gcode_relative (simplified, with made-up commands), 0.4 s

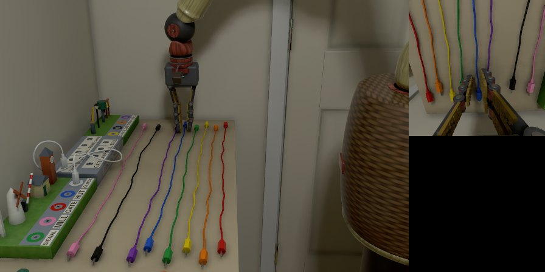R 628 -202 32, 1 -8 -100, 99 14 -1, 16. Base. Camera 342 902 433, 19 -91 -36, -98 -20 -1

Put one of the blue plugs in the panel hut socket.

G91 G1 X-0.2 Y0.4 Z-6.8
